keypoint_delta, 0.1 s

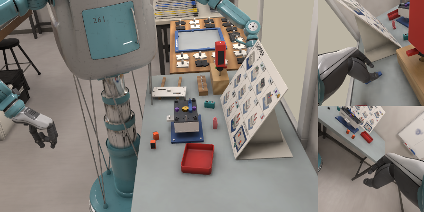R -410 647 909, 0 100 0, 98 0 -20, 10, tips 15 29 125, 15 64 125, 7 44 74. L 334 745 1439, -24 97 -6, -24 0 97, 11, tips 15 -29 124, 15 -65 125, 6 -44 74. Base. Camera 1599, -4 51 86, 100 9 0

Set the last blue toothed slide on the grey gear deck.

R500500500496500500505500498t500500500i500499500m500500500 L501504501502500495499500504t500499500i499500500m500500499 B500500500
